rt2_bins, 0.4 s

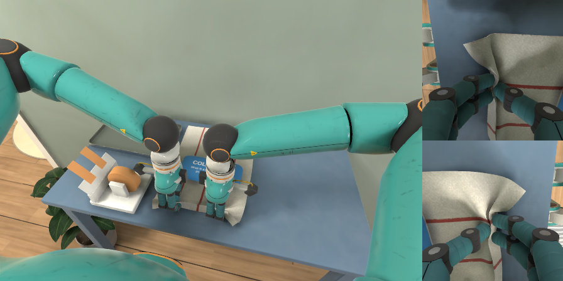R 372 -54 17, -2 1 -100, -100 0 2, 0, tips 0 -11 145, 12 7 147, -12 6 147. L 367 61 17, -2 -1 -100, 100 0 -2, 0, tips 0 10 145, 12 -6 147, -12 -6 147. Base. Camera 87 -108 539, 70 17 -69, 24 -97 0

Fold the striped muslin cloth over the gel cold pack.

0 129 128 129 128 128 128 255 128 131 127 128 125 128 128 125 127 129 128 129 128 128 128 254 128 121 125 128 134 126 128 134 126 128 128 128
